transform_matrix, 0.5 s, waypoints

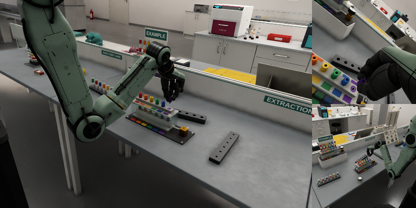R 564 17 172, 5 1 -100, 98 19 5, 5, tips 20 46 148, 31 70 150, 7 68 149, -13 52 68. Base. Camera -92 -591 587, 61 65 -45, 75 -66 5
matrix: -0.192 0.980 0.048 0.564 0.981 0.191 0.008 0.017 -0.001 0.049 -0.999 0.172; gripper: 0.005; thumb: 0.020 0.046 0.148; index: 0.031 0.070 0.150; middle: 0.007 0.068 0.149; ring: -0.013 0.052 0.068
base: 0.000 0.000 0.000

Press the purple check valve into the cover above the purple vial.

matrix: -0.193 0.980 0.048 0.563 0.981 0.192 0.011 0.017 0.002 0.049 -0.999 0.168; gripper: 0.000; thumb: 0.018 0.058 0.144; index: 0.030 0.064 0.147; middle: 0.008 0.061 0.146
